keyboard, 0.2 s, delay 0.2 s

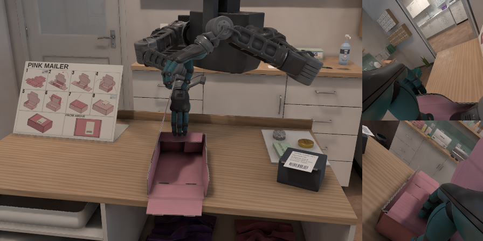R 9 459 1163, 0 100 -8, -5 -8 -100, 39, tips 15 15 125, 21 65 124, 4 73 124, -12 77 122. L -15 287 1120, -19 98 -8, 88 20 42, 38, tips 15 -20 124, 21 -73 125, 4 -73 125, -13 -79 122. Base. Camera 547, 0 34 94, 100 0 0

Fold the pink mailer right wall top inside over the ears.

R> f13 w2 x11 thumb 0 3 0 index 0 -2 0 middle 0 -3 0 ring 0 -4 0 L> d14 r28 ring 0 1 0
